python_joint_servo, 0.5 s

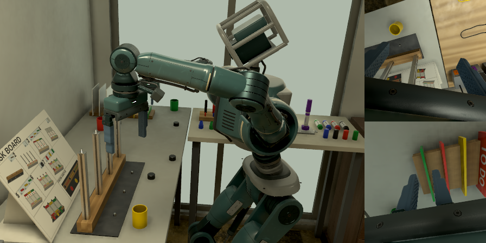R joints 117 90 -121 60 -87 87 -104, 325 -704 92, 1 1 -100, 96 -27 1, 24. L joints 142 41 -133 68 -54 101 151, 497 355 360, 0 0 -100, 70 71 0, 110. Torso joints 360. Base. Camera 538 1233 763, -19 -91 -37, -98 19 3
right.servo_j([2.048, 1.563, -2.109, 1.044, -1.525, 1.511, -1.823])
right.gripper.move(0.024)
left.servo_j([2.483, 0.711, -2.319, 1.187, -0.949, 1.758, 2.639])
left.gripper.move(0.110)
torso.move(0.360)
base.move(0.000, 0.000, 0.000)

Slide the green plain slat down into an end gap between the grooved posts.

right.servo_j([1.967, 1.508, -2.157, 0.921, -1.430, 1.431, -1.907])
right.gripper.move(0.020)
left.servo_j([2.482, 0.710, -2.319, 1.185, -0.948, 1.758, 2.638])
